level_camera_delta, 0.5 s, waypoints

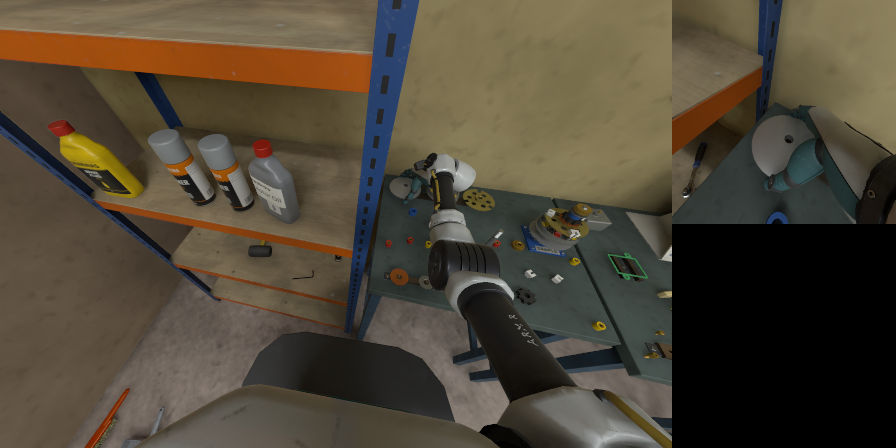R 244 581 596, -40 91 5, 6 -3 100, 96, tips 14 -3 124, 21 116 118, 3 111 122, -13 109 119, -28 106 101. Base. Head 9 51. Camera 604, -1 79 61, 100 1 0

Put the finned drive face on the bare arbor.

R500491501501500500491t500527501i500484505m502490502r501496501l500501499 B500500500
